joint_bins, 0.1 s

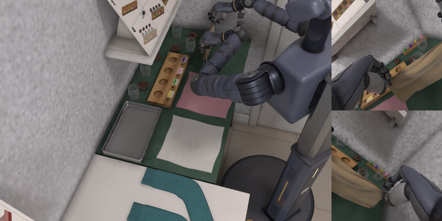R joints 50 25 -40 72 65 -45 -22, 710 -107 161, 28 25 -93, 69 62 38, 2, tips 14 33 124, 21 46 124, 4 55 124, -13 48 122, -28 49 109. L joints 51 8 -69 95 -11 -114 87, 576 50 160, 31 21 -93, -76 -53 -38, 0, tips 17 -40 122, 21 -55 124, 4 -47 125, -13 -47 122, -28 -49 109. Torso joints 758. Base. Camera -475 883 1372, 54 -30 -79, -54 -84 -5

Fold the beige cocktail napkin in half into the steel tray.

127 129 128 130 126 128 131 0 128 128 128 128 128 128 128 128 128 128 128 128 128 128 128 128 128 128 128 128 129 128 0 128 128 128 128 128 128 128 128 128 128 128 128 128 128 128 128 128 128 128
